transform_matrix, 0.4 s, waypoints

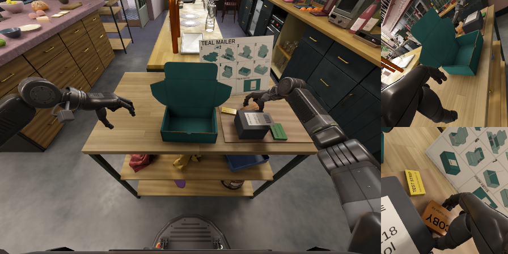R 639 -325 877, 0 0 -100, 89 46 0, 73, tips 15 2 125, 24 92 126, 6 90 126, -10 40 66, -21 39 60. L 450 259 1005, 9 -13 -99, -64 75 -16, 73, tips 15 -3 124, 24 -90 126, 7 -90 125, -10 -40 66, -21 -39 60. Base. Head 0 49. Camera 83 0 1399, 64 0 -77, 0 -100 0
right matrix: -0.464 0.886 0.001 0.639 0.886 0.464 0.001 -0.325 0.000 0.001 -1.000 0.877; gripper: 0.073; thumb: 0.015 0.002 0.125; index: 0.024 0.092 0.126; middle: 0.006 0.090 0.126; ring: -0.010 0.040 0.066; little: -0.021 0.039 0.060
left matrix: -0.764 -0.638 0.093 0.450 -0.645 0.753 -0.131 0.259 0.014 -0.160 -0.987 1.005; gripper: 0.073; thumb: 0.015 -0.003 0.124; index: 0.024 -0.090 0.126; middle: 0.007 -0.090 0.125; ring: -0.010 -0.040 0.066; little: -0.021 -0.039 0.060
base: 0.000 0.000 0.000
head: 0.000 0.850

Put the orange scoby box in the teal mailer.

right gripper: 0.063; thumb: 0.015 0.007 0.125; index: 0.024 0.088 0.126; middle: 0.006 0.082 0.126; little: -0.022 0.039 0.059
left matrix: -0.764 -0.638 0.093 0.451 -0.645 0.753 -0.132 0.259 0.014 -0.161 -0.987 1.004; thumb: 0.015 -0.002 0.124; ring: -0.010 -0.041 0.065; little: -0.022 -0.039 0.060
head: 0.002 0.849
